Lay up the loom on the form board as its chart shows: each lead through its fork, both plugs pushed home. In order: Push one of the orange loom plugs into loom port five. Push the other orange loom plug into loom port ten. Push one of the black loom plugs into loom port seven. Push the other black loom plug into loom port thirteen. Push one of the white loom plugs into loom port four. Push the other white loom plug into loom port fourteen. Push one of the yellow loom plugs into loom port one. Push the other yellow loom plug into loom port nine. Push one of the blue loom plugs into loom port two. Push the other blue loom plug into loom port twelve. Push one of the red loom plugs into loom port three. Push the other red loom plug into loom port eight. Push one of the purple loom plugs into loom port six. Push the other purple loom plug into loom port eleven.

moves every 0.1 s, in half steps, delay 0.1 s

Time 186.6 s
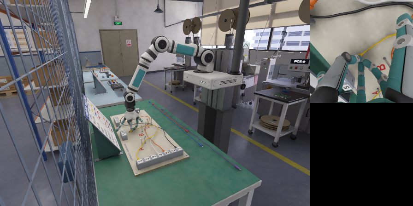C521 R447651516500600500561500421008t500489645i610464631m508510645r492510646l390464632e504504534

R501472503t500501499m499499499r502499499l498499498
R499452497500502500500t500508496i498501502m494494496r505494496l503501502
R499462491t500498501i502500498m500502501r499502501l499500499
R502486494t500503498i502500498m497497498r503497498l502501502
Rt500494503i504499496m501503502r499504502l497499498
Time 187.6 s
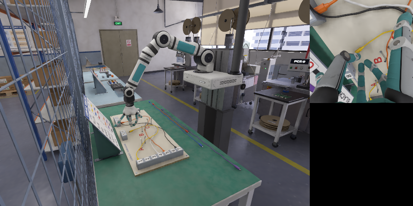C521 R447640515500600500563500423017t500483647i610464632m509513646r490513647l389464631e506497534

R477490493500474500500t500499500
R473500492500474500500
R481504494500480500500r500501500
R492502498i503499497
hold
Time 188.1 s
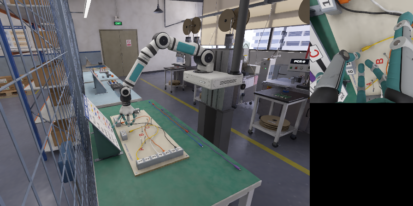C521 R441639513500600500578500437020t500481647i610464632m511515647r489515647l389464631e506499534

Ri504499496
hold
R506508506500498500500i503499497
R516528516
R523546522
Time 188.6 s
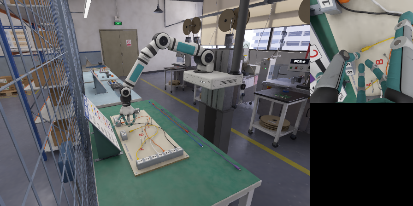C521 R442640514500600500578500438021t500481647i611464631m511515647r489515647l389464631e506500534

R524554524
R517540518499500502500
R510518509
R503502503
hold
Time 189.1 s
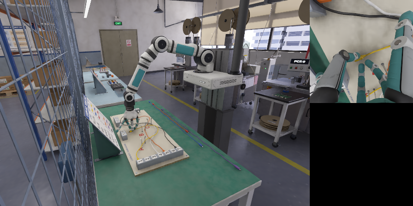C521 R446650518500600500579500438021t500481647i611464631m511515647r489515647l389464631e504504535

hold
R498508508
R495518511
R495522511
R494518506
hold
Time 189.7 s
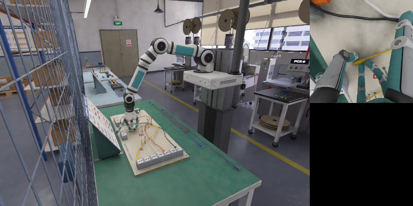C521 R445654519500600500579500438021t500481647i611464631m511515647r489515647l389464631e502508536

Rr499500500
hold
Rm501501500
Rt500501500i501499499m499499500r500499500
Rt500505500m498496500r502496500
hold
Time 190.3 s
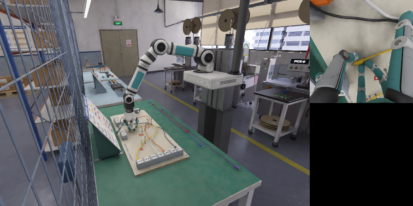C521 R445654520500600500579500438020t500482646i611464631m510515646r490515646l389464631e502509536

Rm498496500r502496500
Rt500505497m497496498r503496498
Rt500514492i498501502m492490493r507490493l501501501
R503502503t500521486i494502505m489485488r511485488l505502504
R503486503t500519488i493503507m490487490r510486490l507502506
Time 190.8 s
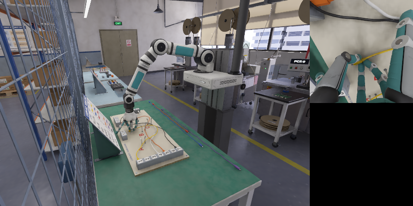C521 R445655520500600500579500438010t500488646i612463630m507510646r492511646l389464631e502509536

R504470501t500518488i494502505m491486490r510486490l507502505
R502474501i494502505l504501503
Ri494502505m491487490l503501502
Rl505502503
hold
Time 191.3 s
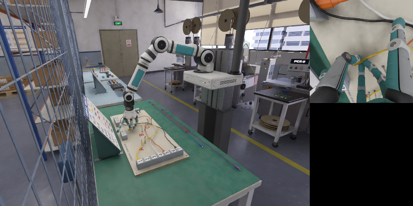C521 R445651520500600500579500438007t500489645i602467638m507510645r493511645l399467639e503505536

R501492503t500516489m491488491r509487491l504501503
R501470503i499500500l505501502
R501448498498502499500m492488491l504501502
R503452482498514499500i498501501l501500500
R504470466500526500500i495502503l502501501
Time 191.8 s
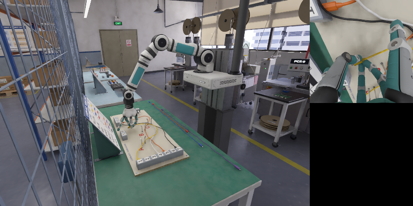C521 R445645519500600500578500438007t500489645i599468640m506510645r493511646l406469643e504501536

R505486456501534498500
R504496455501534498500
R502514465500526500500i496501502l503501501
R502528480500518500500
R502540492
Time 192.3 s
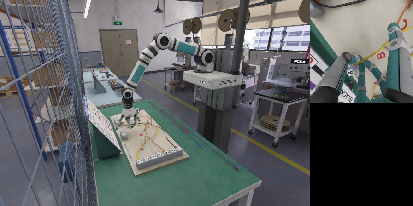C521 R446642509500600500559500419007t500489645i594469643m507510645r493511645l409470644e506500531

R503540499497502501500i498501501l501500501
R502526501
hold
Ri498501501r508487491
hold
